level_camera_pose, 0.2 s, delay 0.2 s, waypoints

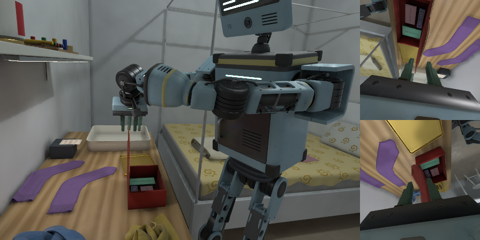R -192 291 977, 2 89 -46, 100 0 6, 36. L -172 232 780, -11 90 42, -97 0 -25, 32. Base. Camera 523, 2 24 97, 100 -7 0
R452573494502589454600500506036 L457558445489590542403500475032 B500500500

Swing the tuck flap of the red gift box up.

R445577491510589456597500523033
